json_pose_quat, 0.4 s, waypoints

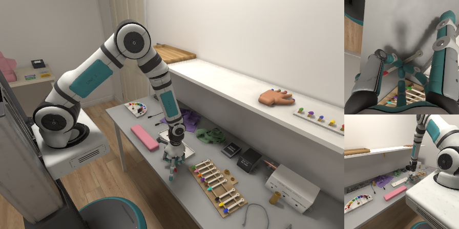R 449 -198 24, 0 0 -100, 83 -56 0, 6, tips 0 -11 133, 105 -34 136, 7 9 133, -7 9 134, -107 -35 135. Base. Camera 17 -599 745, 58 59 -57, 73 -68 4
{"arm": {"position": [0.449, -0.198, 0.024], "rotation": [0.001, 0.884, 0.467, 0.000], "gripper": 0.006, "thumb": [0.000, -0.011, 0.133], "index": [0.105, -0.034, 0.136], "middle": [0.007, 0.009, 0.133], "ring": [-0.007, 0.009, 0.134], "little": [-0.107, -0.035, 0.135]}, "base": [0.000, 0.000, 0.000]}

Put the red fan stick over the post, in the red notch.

{"arm": {"position": [0.449, -0.199, 0.028], "gripper": 0.000, "thumb": [0.000, -0.009, 0.131], "index": [0.104, -0.034, 0.136], "middle": [0.006, 0.007, 0.131], "ring": [-0.005, 0.007, 0.132], "little": [-0.104, -0.033, 0.137]}}
